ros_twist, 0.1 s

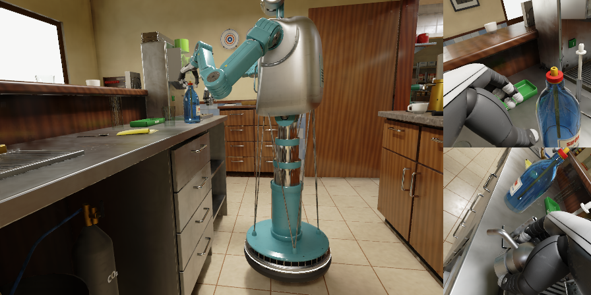R 562 -211 1012, 0 0 -100, 5 100 0, 36, tips 14 20 124, 21 71 125, 4 71 125. L 483 147 1113, 17 -47 -86, -98 -12 -13, 47, tips 15 -16 124, 21 -78 126, 4 -79 125. Base. Camera -274 1358 1026, 43 -89 -18, -90 -43 -4

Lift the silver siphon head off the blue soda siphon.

right_twist: {linear: {x: 0.000, y: 0.000, z: -0.212}, angular: {x: 0.00, y: 0.00, z: 0.00}}
right_gripper: {position: 0.021}
right_thumb: {thumb_x: 0.000, thumb_y: 0.000, thumb_z: 0.000}
right_index: {index_x: 0.000, index_y: 0.000, index_z: 0.000}
right_middle: {middle_x: 0.000, middle_y: 0.000, middle_z: 0.000}
left_twist: {linear: {x: 0.088, y: -0.117, z: 0.133}, angular: {x: 1.03, y: 0.20, z: -0.43}}
left_gripper: {position: 0.042}
left_thumb: {thumb_x: 0.000, thumb_y: -0.040, thumb_z: 0.000}
left_index: {index_x: 0.000, index_y: 0.037, index_z: 0.000}
left_middle: {middle_x: 0.000, middle_y: 0.000, middle_z: 0.000}
cmd_vel: {linear: {x: 0.000, y: 0.000}, angular: {z: 0.00}}
